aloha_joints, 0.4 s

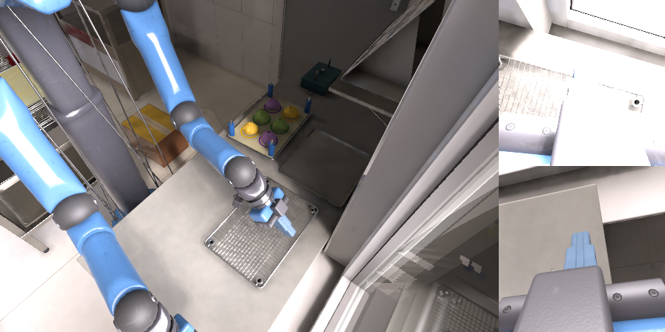R joints 13 27 78 5 -75 -9, 691 -335 64, 50 -3 -87, -6 -100 0, 0. L joints -21 28 80 -17 -71 24, 709 36 115, 65 4 -76, 5 -100 -1, 0. Torso joints 736. Base. Camera 821 -302 848, -35 50 -79, 82 57 -1
[-0.374, 0.497, 1.396, -0.301, -1.242, 0.422, 0.00, 0.219, 0.463, 1.367, 0.079, -1.310, -0.160, 0.00, 0.736, 0.000, 0.000, 0.000]

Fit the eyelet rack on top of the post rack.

[-0.343, 0.485, 1.264, -0.204, -1.079, 0.316, 0.00, 0.220, 0.462, 1.368, 0.080, -1.310, -0.160, 0.00, 0.736, 0.000, 0.000, 0.000]
